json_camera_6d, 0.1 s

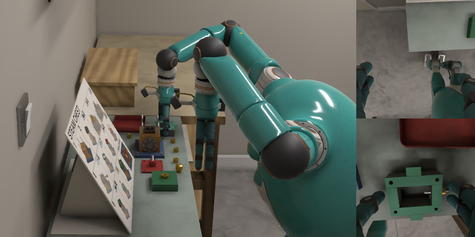R -46 22 2035, -4 91 41, -7 -41 91, 96, tips 0 -57 146, 12 57 147, -12 57 146. L 60 74 1385, -4 93 37, 4 -37 93, 126, tips 0 75 145, 12 -74 147, -12 -74 147. Camera 792, 4 -93 -36
{"right": {"position": [-0.046, 0.022, 2.035], "rotation": [-0.997, -0.008, -0.079, -0.068, -0.409, 0.910], "gripper": 0.096, "thumb": [0.000, -0.057, 0.146], "index": [0.012, 0.057, 0.147], "middle": [-0.012, 0.057, 0.146]}, "left": {"position": [0.060, 0.074, 1.385], "rotation": [-0.998, -0.054, 0.020, 0.039, -0.369, 0.928], "gripper": 0.126, "thumb": [0.000, 0.075, 0.145], "index": [0.012, -0.074, 0.147], "middle": [-0.012, -0.074, 0.147]}}

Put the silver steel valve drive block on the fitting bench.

{"right": {"position": [-0.046, 0.009, 2.030], "rotation": [-0.997, -0.008, -0.078, -0.068, -0.409, 0.910], "gripper": 0.096, "thumb": [0.000, -0.057, 0.146], "index": [0.012, 0.056, 0.147], "middle": [-0.012, 0.057, 0.147]}, "left": {"position": [0.060, 0.074, 1.385], "rotation": [-0.998, -0.054, 0.020, 0.039, -0.370, 0.928], "gripper": 0.126, "thumb": [0.000, 0.075, 0.145], "index": [0.012, -0.074, 0.147], "middle": [-0.012, -0.074, 0.147]}}
